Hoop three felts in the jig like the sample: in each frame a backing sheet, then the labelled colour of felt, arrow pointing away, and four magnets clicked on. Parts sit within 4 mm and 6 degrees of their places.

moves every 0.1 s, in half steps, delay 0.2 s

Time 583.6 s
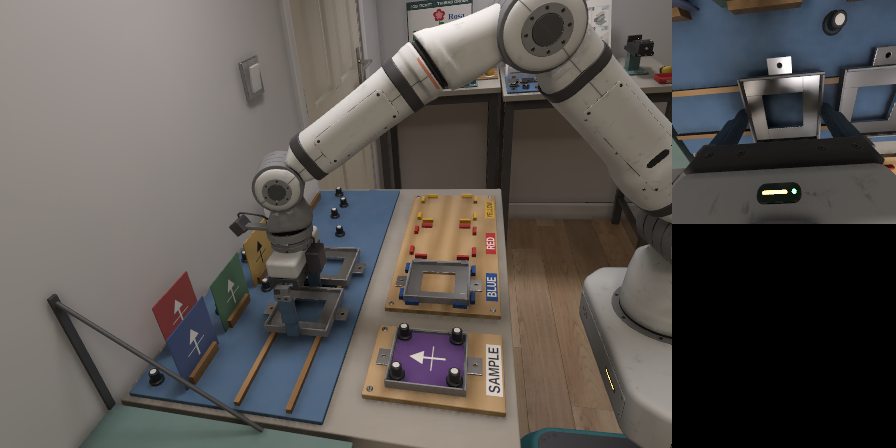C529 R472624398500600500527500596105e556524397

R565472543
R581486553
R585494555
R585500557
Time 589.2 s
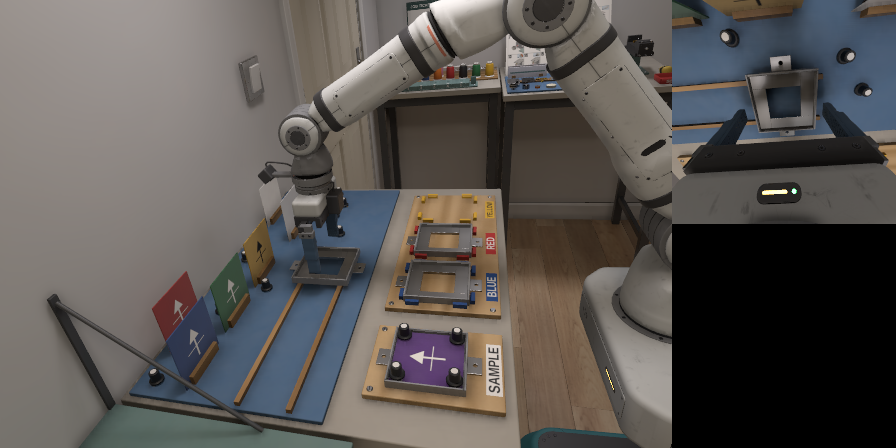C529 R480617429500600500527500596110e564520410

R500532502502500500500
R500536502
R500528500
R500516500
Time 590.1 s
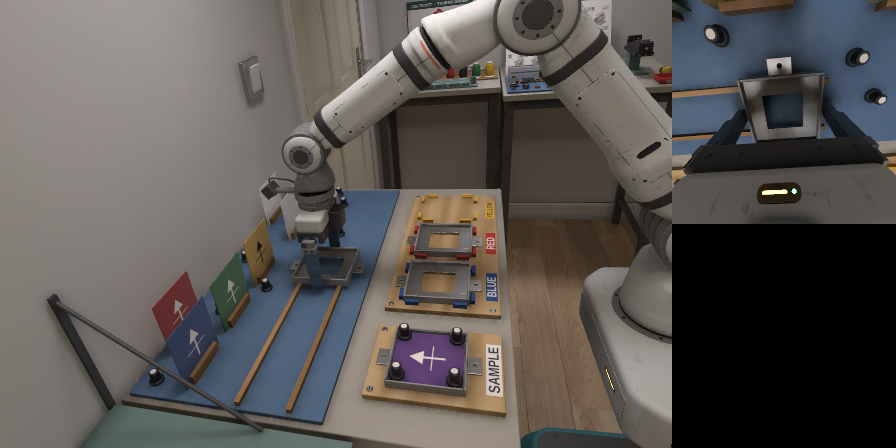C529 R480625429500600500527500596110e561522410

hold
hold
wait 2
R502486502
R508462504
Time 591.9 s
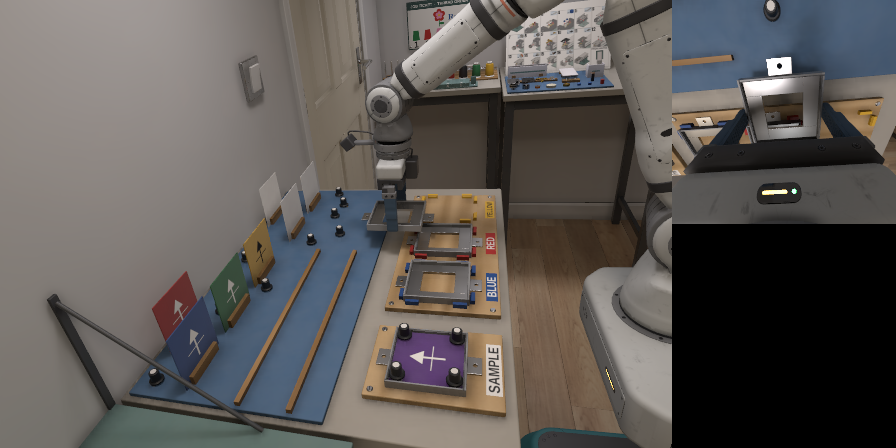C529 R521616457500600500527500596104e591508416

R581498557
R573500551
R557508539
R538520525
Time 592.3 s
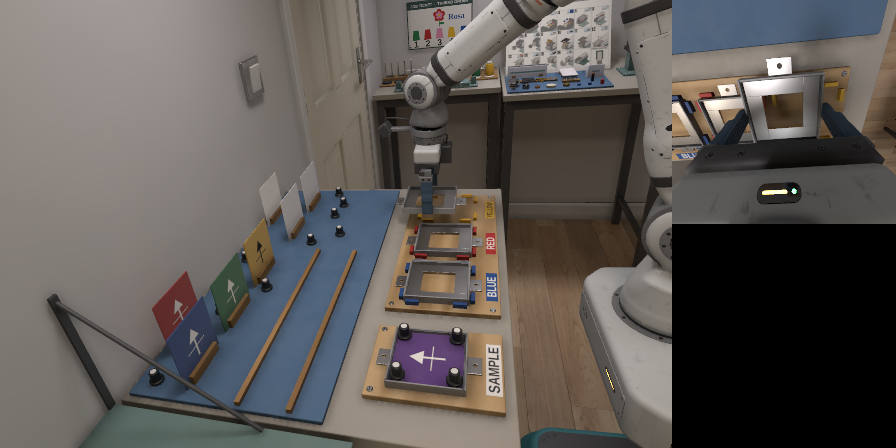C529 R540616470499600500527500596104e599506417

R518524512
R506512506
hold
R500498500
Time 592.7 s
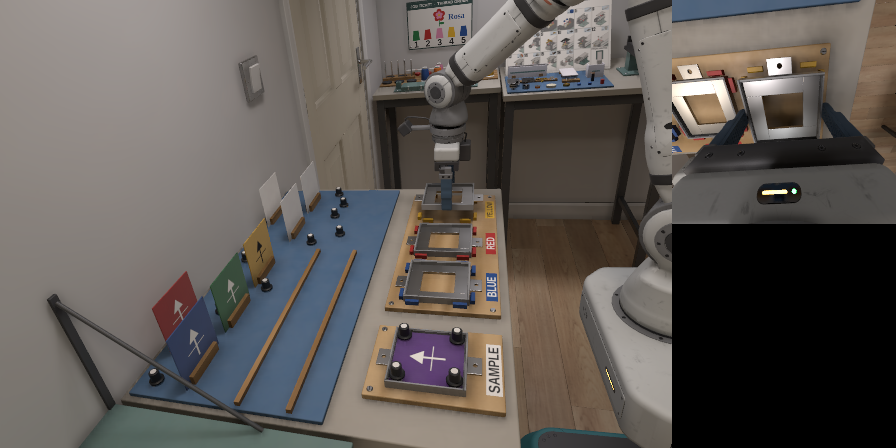C529 R547620474500600500527500596104e599506419

hold
hold
hold
R498508500
R498518500498500500500
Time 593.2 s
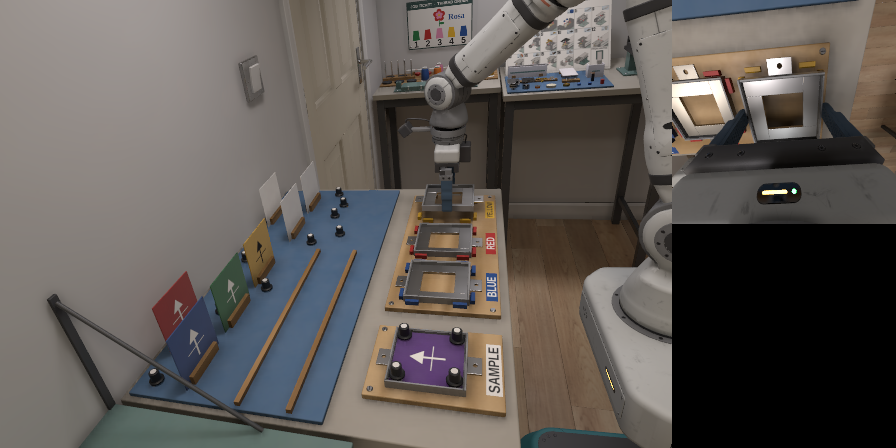C529 R547620474500600500527500596104e599507419

R498522498
R498520500
R500516500
R500512500
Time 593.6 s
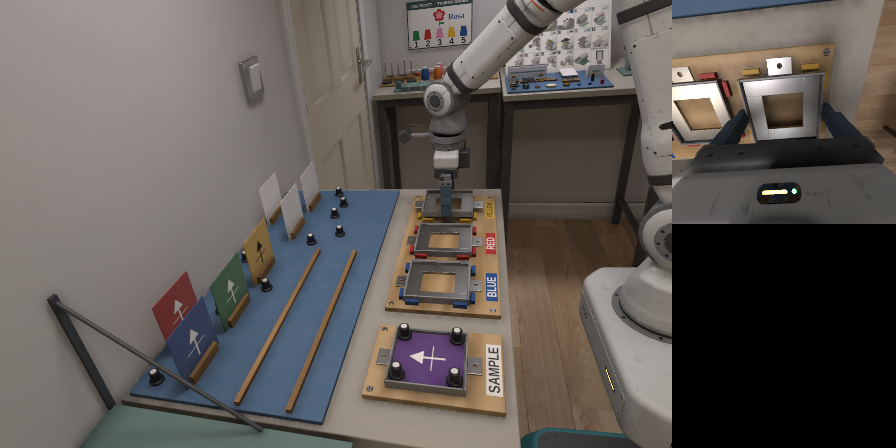C529 R546624474500600499527501596104e597507421

hold
hold
R500502500498500500510
R500502500498500500503
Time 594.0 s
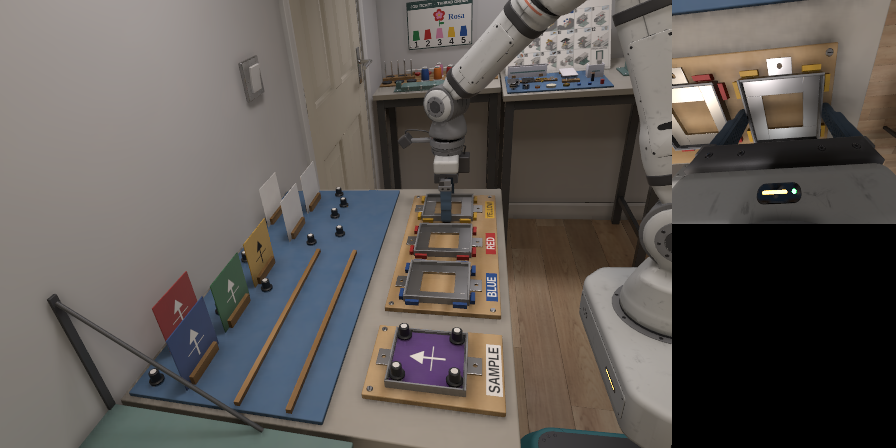C529 R546626474500600500527500596105e596508422

R498498500
R494474502500500502500
R484450506502500504500
R458440515504500510500
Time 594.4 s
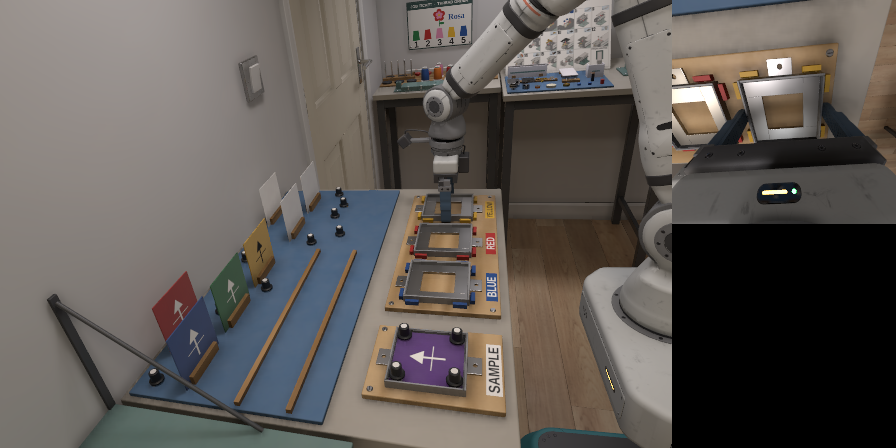C529 R546625474500600499527501596107e596508422

R430444525504500518500
R411450532506500522500
R405452534508500524500
R401454534508500526500
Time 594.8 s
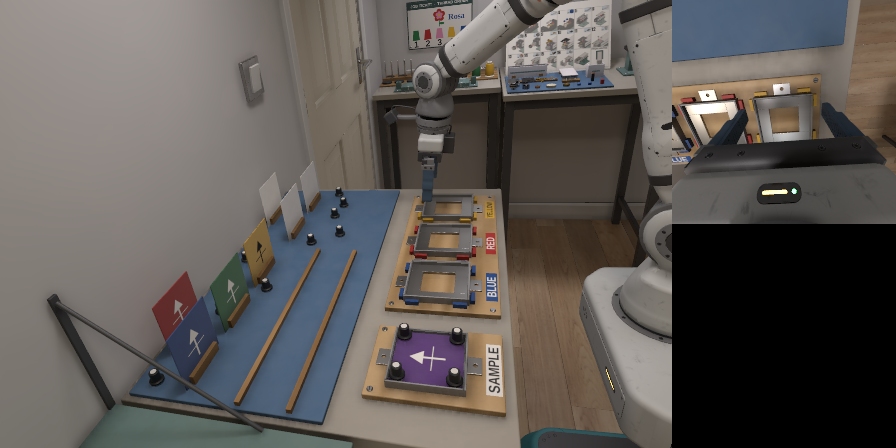C529 R535613479490600502527501596107e597507420

R399456536508500526500
R397462538508500526500
R395466538508500526500
R395474538508500526500
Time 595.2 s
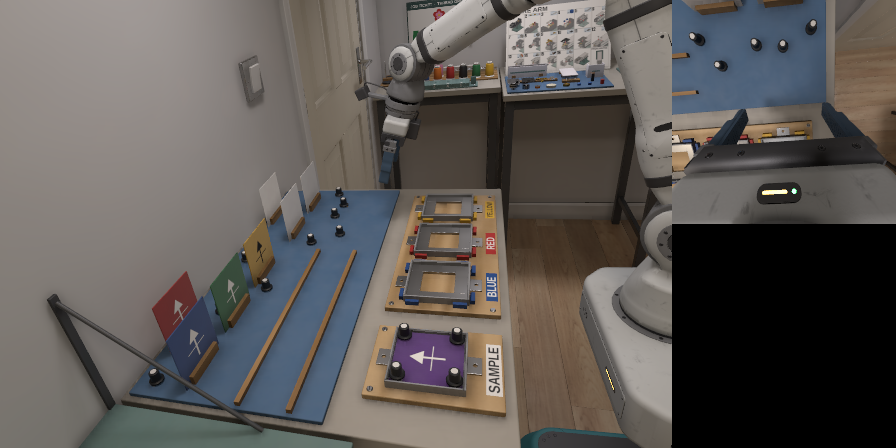C529 R510603488470595508527500596107e591510424

R395482538508500526500
R403492534508500524500
R415498531506500522500
R434498525506500518500
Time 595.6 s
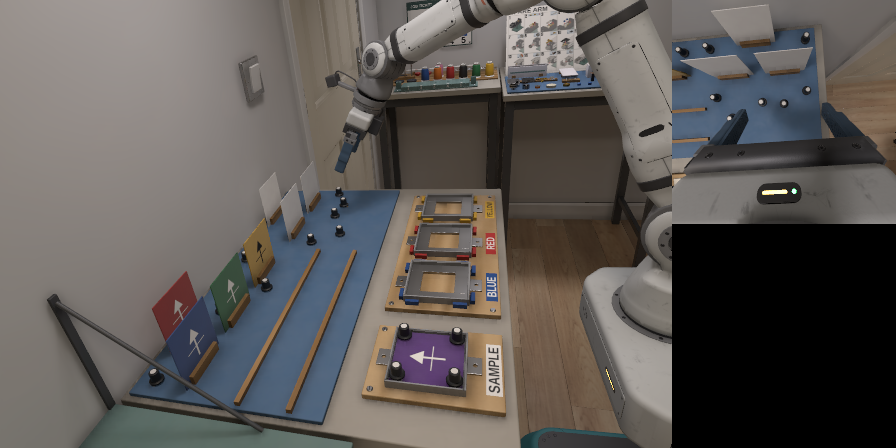C529 R490599495455589512527500596107e584514429

R450500519504500514500
R472500510
hold
hold
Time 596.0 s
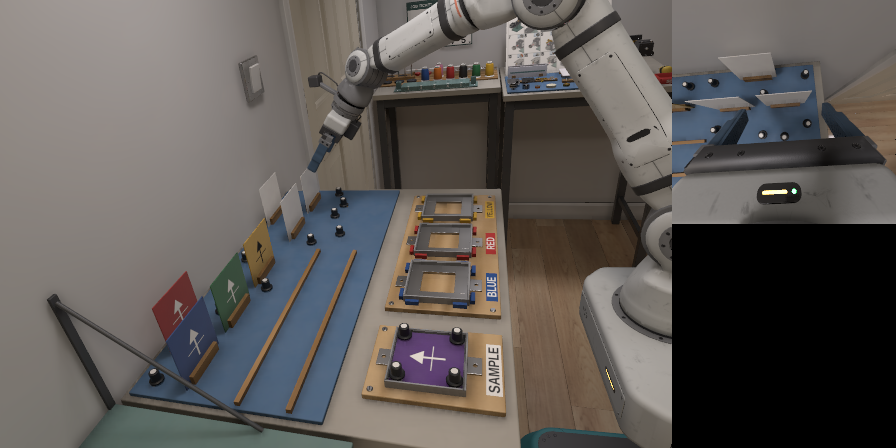C529 R477599499445582515527500596107e577519433

hold
hold
R494516502502500500500
R486530504
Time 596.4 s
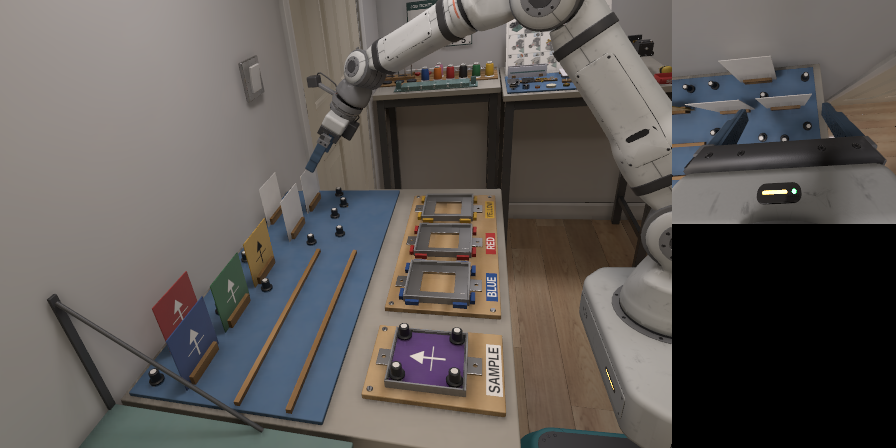C529 R477599500445582515527500596107e576520434

R480538506
R478536506
R482530504
R484522504
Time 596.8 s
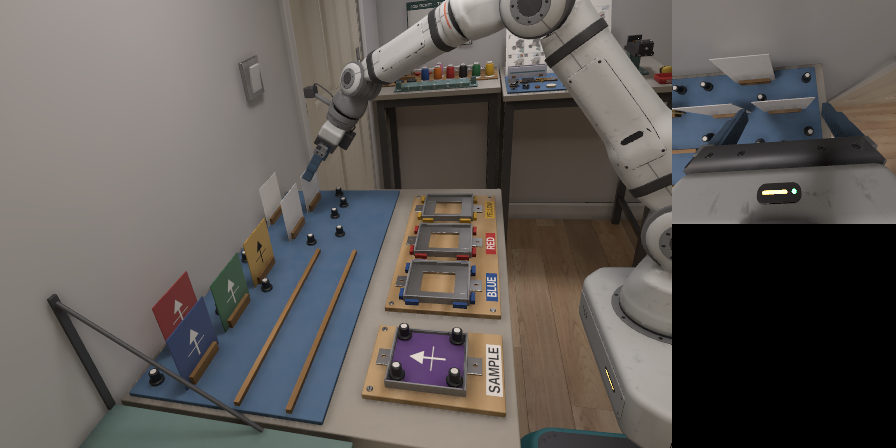C529 R473606501445582516527500596107e572523436

R492510502
R498502500
hold
hold
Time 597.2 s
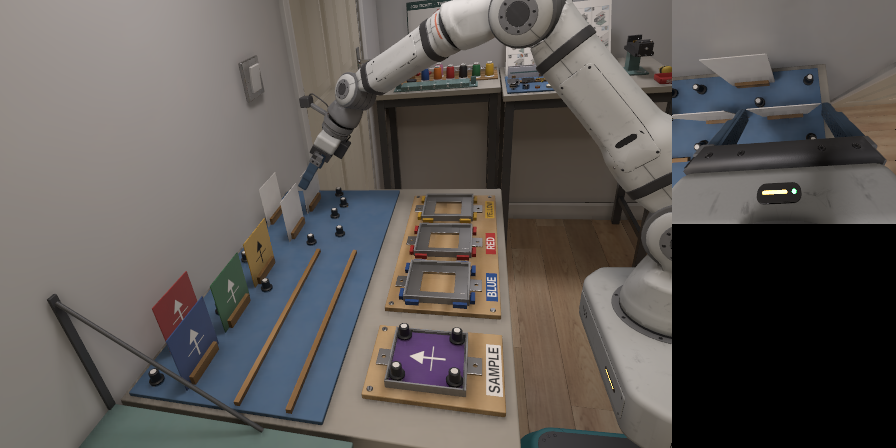C529 R471609501445582516527499596107e570525437

R500500500500500500488
hold
hold
hold
R500496500
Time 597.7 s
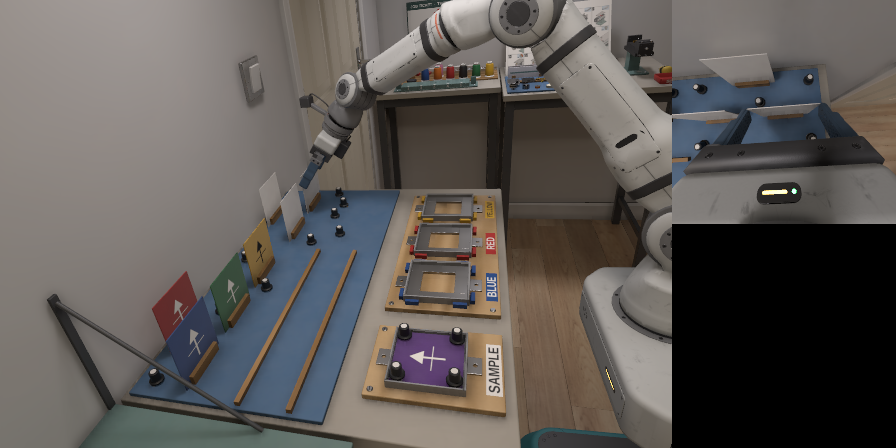C529 R471609501445582516527499596096e570525437

R500478500
R502460498
R512452494498500492500
R524456490494500482500
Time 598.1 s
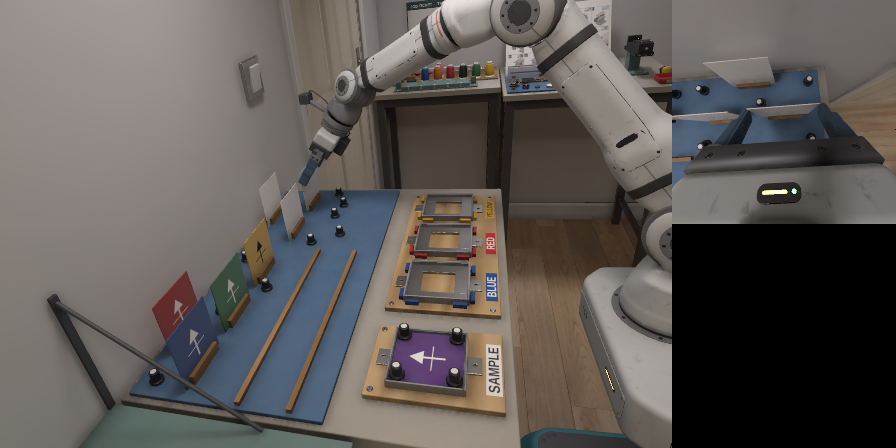C529 R471606501445582516527500596096e571525437

R536472489492500474500
R544490485491502468500
R546498483491502464500
R546500483491500462500
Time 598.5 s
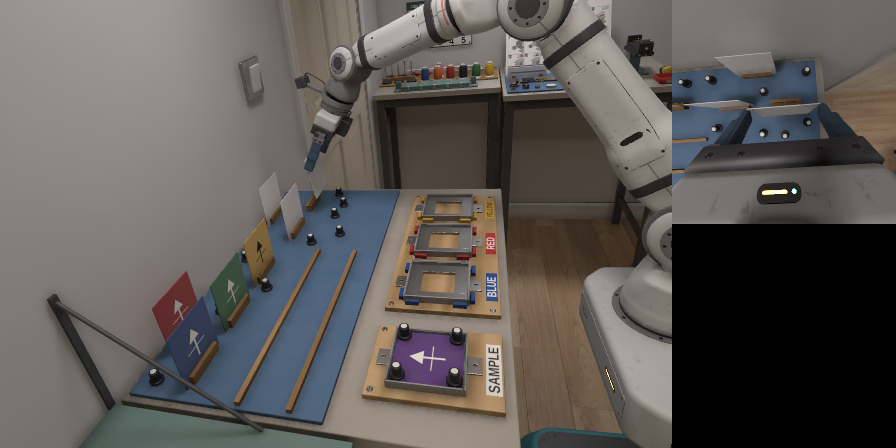C529 R477598499458590512527500596096e572522435

R548502483489500462500
R548504483489500464500
R548506481491500464500
R550506481491500464500
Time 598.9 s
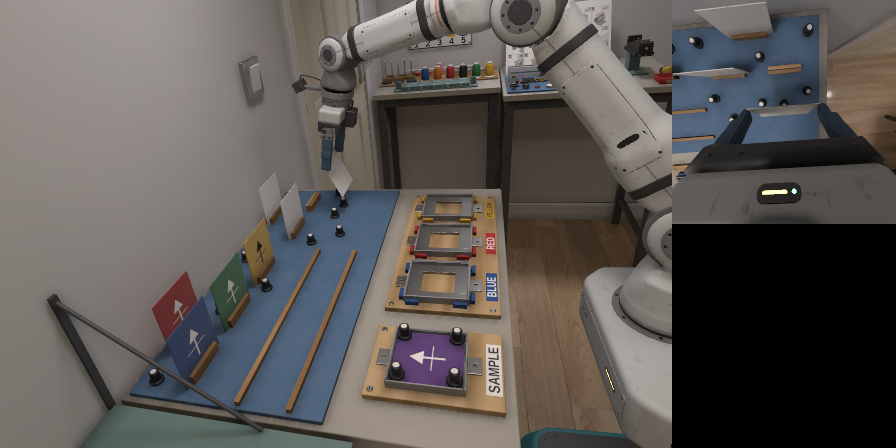C529 R487598495484599505527500596096e570524436

R550510481489500462500
R552512481489500462500
R552516479489500464500
R554518479491500464500
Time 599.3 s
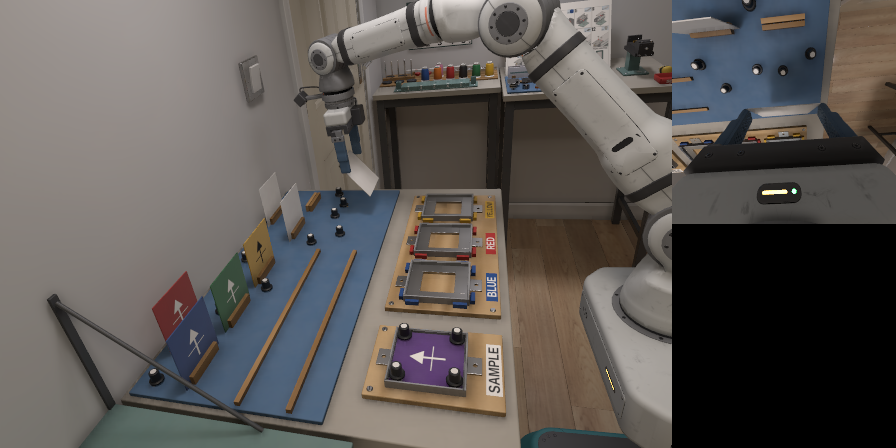C529 R499600490515599496527500596096e565529437

R554522481491500464500
R554526479489500464500
R556528477489500464500
R558528479491500464500
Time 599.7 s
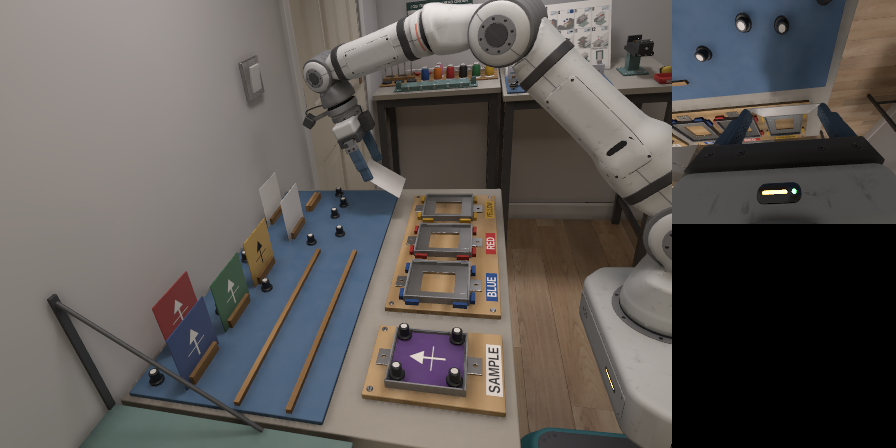C529 R511605486541591489527500596096e562532439

R552526481491500466500
R546524483491500470500
R536520487492500476500
R528514488496500482500
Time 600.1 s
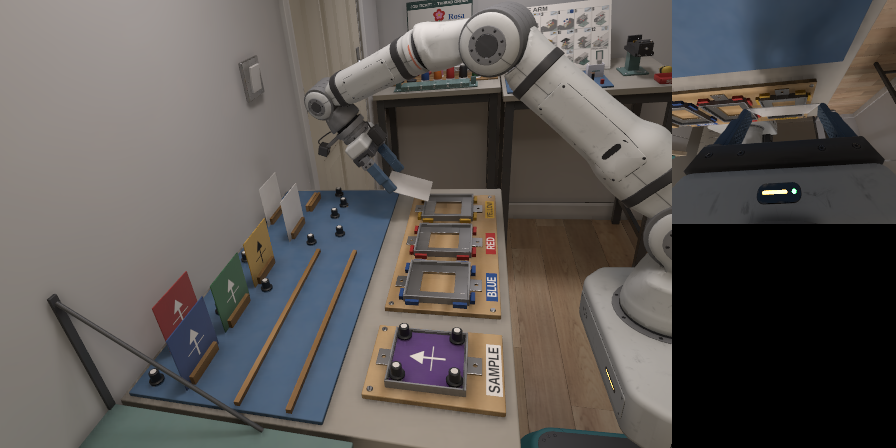C529 R522610482560578484527500596096e559535440

R516508492498500490500
hold
hold
hold
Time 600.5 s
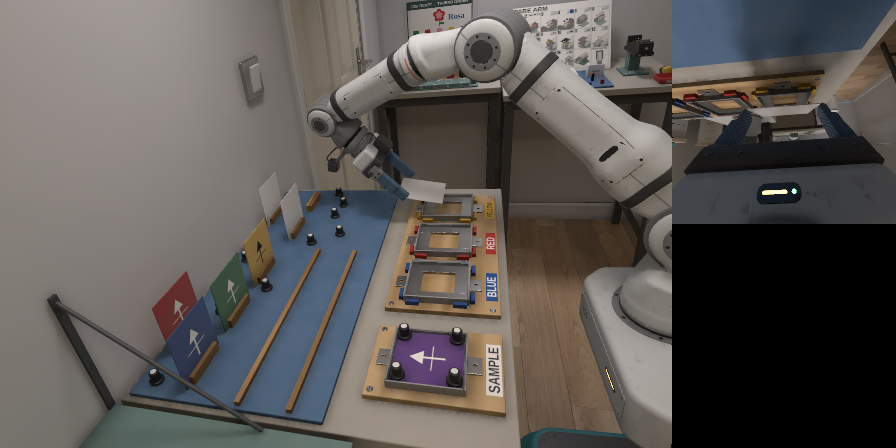C529 R527613480568571481527500596096e558537441

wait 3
R516510496
R532518493
R538522491498500498500
R536522491
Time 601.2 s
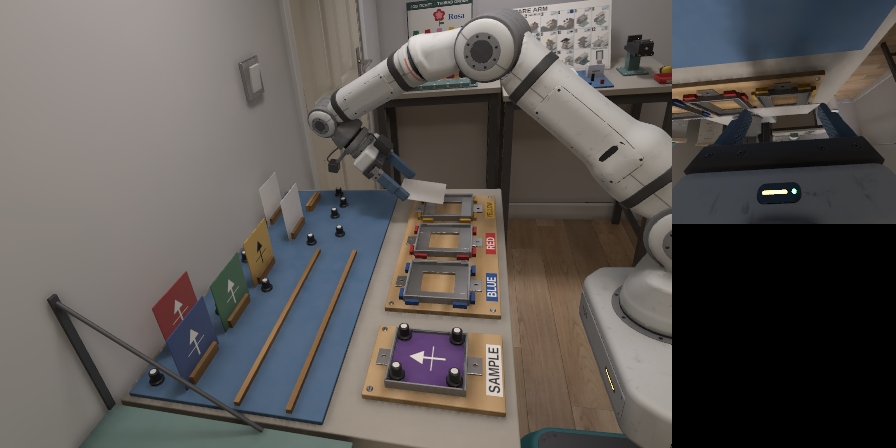C529 R529615479568571481527500596096e559535440

R532520493500498500500
R530516493500498500500
R524514492
R518514496
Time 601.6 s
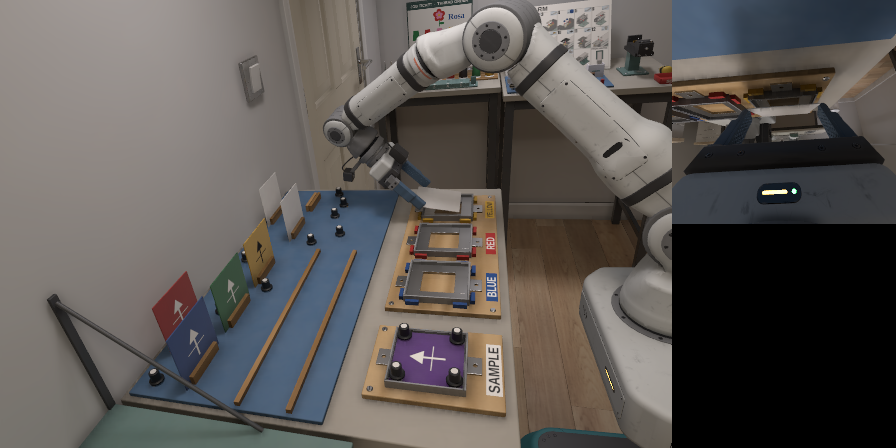C529 R536619478569570481526500597096e561533440

R512508498
hold
R500502500
hold
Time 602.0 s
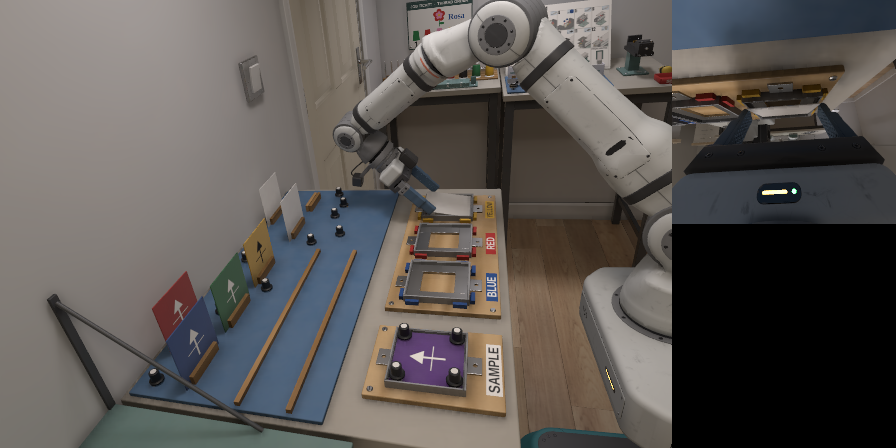C529 R540621476569570481526501597096e563531440

hold
hold
hold
R500498500500500500511
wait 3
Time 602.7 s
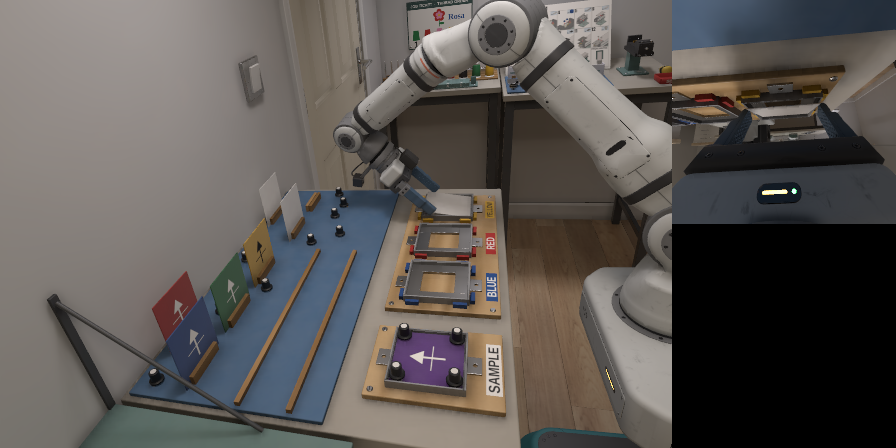C529 R540621477569570481526501597096e563531440

hold
hold
R498488498500500502500
R494464494502500504500
R478450486504500512500
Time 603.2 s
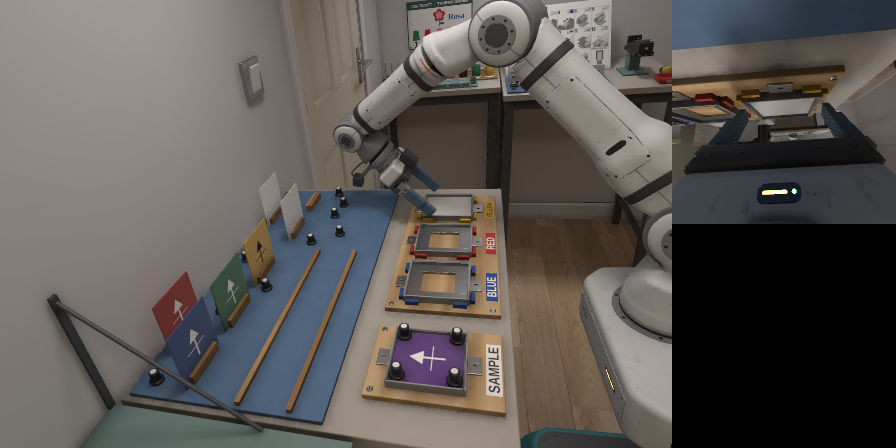C529 R540621476569570481526501597107e563531439

R454454475506500522500
R437466467508500528500
R431474463509500532500
R429476461509500536500
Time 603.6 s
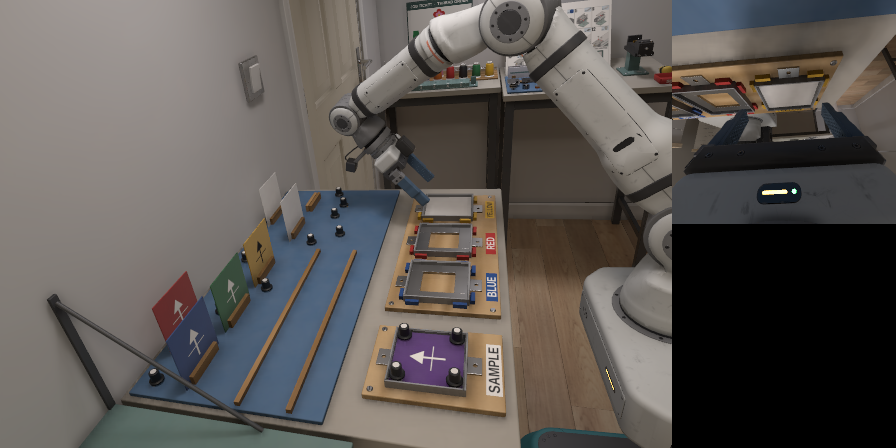C529 R535613474562576483526500597107e566526435

R429476461509500536500
R427476461509500536500
R427478461507502536500
R429478461507502536500
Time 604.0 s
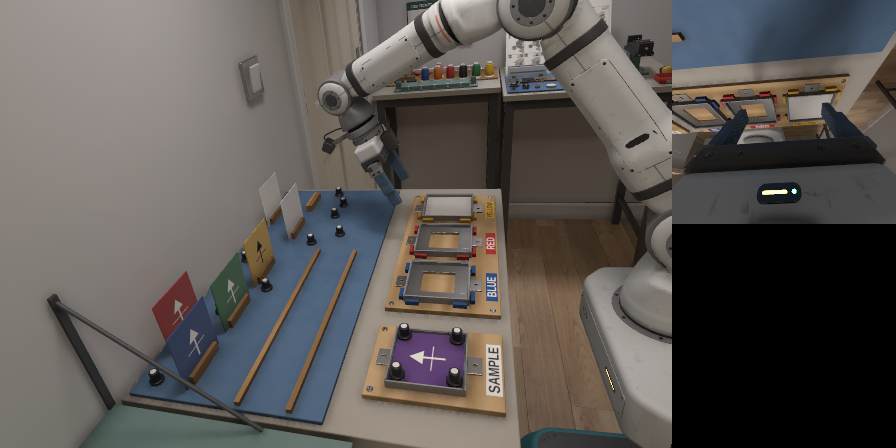C529 R519608465541591489525500597107e570520427

R429478461509500534500
R427480461509500534500
R425482461509500536500
R425484461509500536500
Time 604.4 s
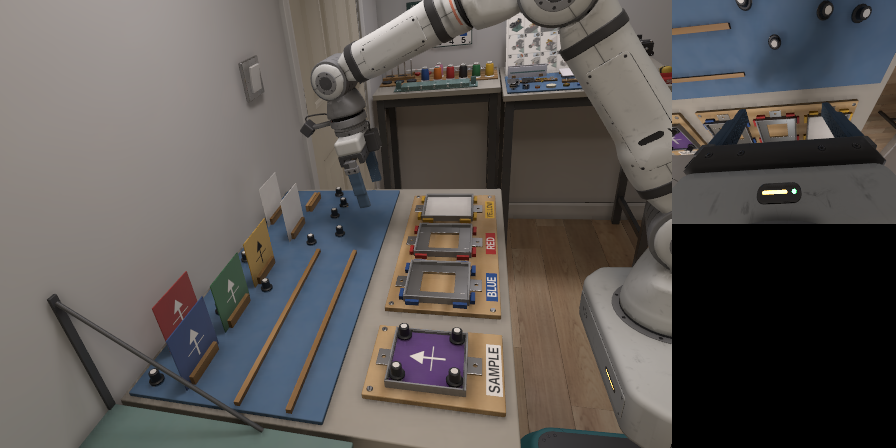C529 R501602456513599497526500597107e574515418

R427486459509500536500
R425488459509500536500
R423492459509500536500
R423496459509500536500
